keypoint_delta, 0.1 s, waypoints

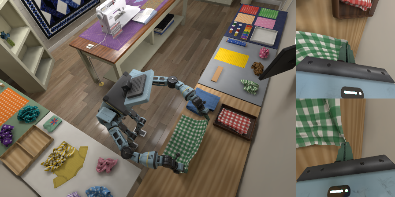R 182 1414 261, 68 70 -21, 67 -71 -21, 2. L 445 1416 713, 52 71 -49, 51 -71 -49, 2. Base. Camera 1576, -6 82 56, 100 8 0

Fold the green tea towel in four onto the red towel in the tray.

R476500513497503502503496500 L477499514497504501501497497 B500500500
